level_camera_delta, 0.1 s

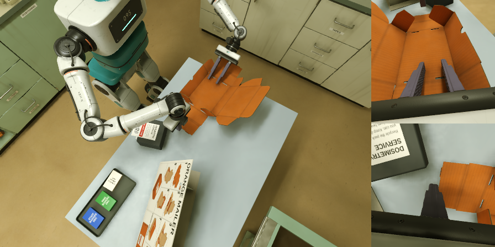R -45 911 325, 0 100 0, 59 0 81, 0. L 138 936 607, -49 54 -68, -81 1 58, 40. Base. Camera 955, -1 93 35, 100 1 0

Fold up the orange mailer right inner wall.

R500525497500500500500 L499521504504500498500 B500500500
